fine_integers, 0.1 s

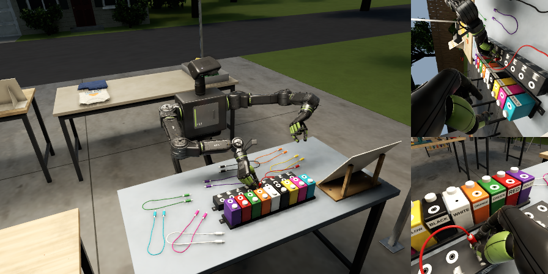R 594 57 61, 45 46 -76, 71 -71 0, 0, tips 14 40 123, 16 59 125, 7 44 72, -10 41 63, -21 39 57. L 568 317 234, 70 -14 -70, 20 98 0, 13, tips 15 -27 124, 15 -66 125, 6 -44 74, -10 -40 66, -21 -39 60. Base. Camera 1495 -566 935, -81 32 -49, 39 92 -4
59372,5728,6118,-25151,-10414,-9203,0,1378,4028,12316,1593,5865,12462,653,4389,7218,-1017,4056,6344,-2128,3933,5747,56823,31732,23408,2355,23339,-1013,1270,1515,-2727,12399,1493,-6639,12526,620,-4357,7429,-997,-4028,6577,-2109,-3926,5963,0,0,0

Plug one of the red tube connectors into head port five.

59414,5936,6206,-25107,-10433,-9228,961,1506,2915,12479,1487,6438,12569,653,4389,7413,-1019,4058,6539,-2122,3932,5942,56847,31754,23373,2362,23342,-1003,1291,1533,-2757,12408,1562,-6591,12529,610,-4384,7406,-1006,-3992,6504,-2079,-3932,5975,-6,-7,0
